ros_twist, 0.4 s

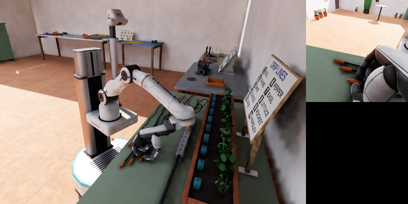R 632 -214 803, 8 -47 -88, -96 -27 6, 5, tips 24 48 155, 25 86 157, 9 61 106, -14 57 94, -31 56 84. Base. Camera 1108 -687 1420, -60 68 -43, 74 67 3

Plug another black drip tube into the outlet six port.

twist: {linear: {x: -0.001, y: -0.001, z: -0.015}, angular: {x: 0.00, y: 0.00, z: 0.00}}
gripper: {position: 0.005}
thumb: {thumb_x: 0.000, thumb_y: 0.000, thumb_z: 0.000}
index: {index_x: 0.000, index_y: 0.000, index_z: 0.000}
middle: {middle_x: 0.000, middle_y: 0.000, middle_z: 0.000}
ring: {ring_x: 0.000, ring_y: 0.000, ring_z: 0.000}
little: {little_x: 0.000, little_y: 0.000, little_z: 0.000}
cmd_vel: {linear: {x: 0.000, y: 0.000}, angular: {z: 0.000}}
